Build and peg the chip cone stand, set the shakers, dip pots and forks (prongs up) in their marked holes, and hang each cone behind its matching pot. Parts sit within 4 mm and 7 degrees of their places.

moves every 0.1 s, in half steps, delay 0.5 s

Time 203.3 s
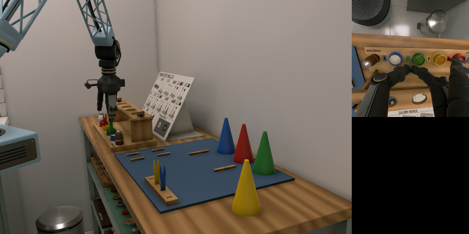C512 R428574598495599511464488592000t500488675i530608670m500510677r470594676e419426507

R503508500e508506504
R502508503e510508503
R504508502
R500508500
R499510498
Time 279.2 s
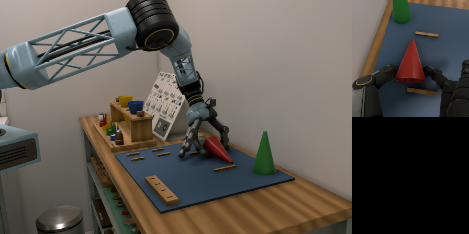C512 R530594535529581449413501451063t500456676i530624657m500542678r470621660e483486469

R499496498t500510497m500480495r500495504
R499472498i500492506m500482495r500493506
R498440501t500512498i500492506m500481496r500492506e489466489
R497404500505502503500i500492506r500493505e483448475
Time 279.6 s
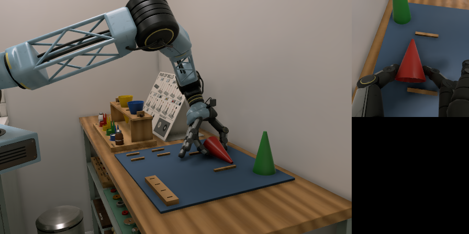C512 R530594535529581449413501451054t500461676i530624657m500538679r470621661e483486469

R497380500511504507500i500492505r500495503e477436462
R496366501513504507500i500492505e472432458
R491364505516504508500t500512497i500492505r500501499e471436460
R484364515517506509500i500492505e471442467
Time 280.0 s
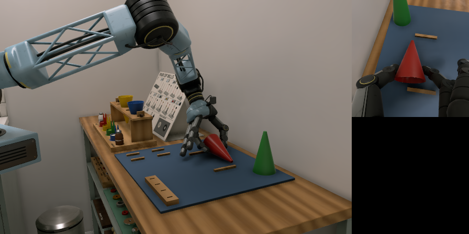C512 R530588535529581450413501451052t500461676i530615665m500537678r470614666e482482468

R475370527519508511500i500492504e473450478
R462384545521508511500e475460491
R447400562521506511500e480468503
R435418576524506511500i500496501e484476512
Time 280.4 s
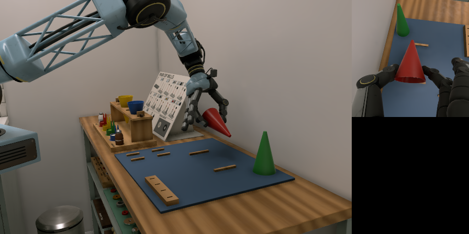C512 R529561535524587457411502454052t500461676i530605671m500537678r470603673e476468459

R429436587524508511500e489484519
R423452594526508510500e495494519
R419464597527508512500e498498520
R419474597529508510500e500502520
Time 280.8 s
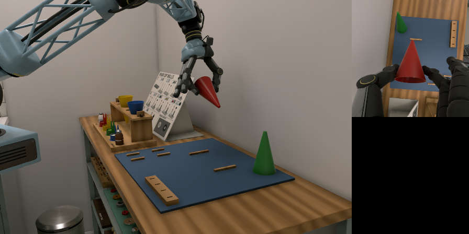C512 R520535545515594470409502459052t500462676i530597675m500537678r470603673e471459456

R420480599529508510500e502504519
R418486600529508510500e504508518
R416488600530508509500e504510518
R416492600532508508500e505510519
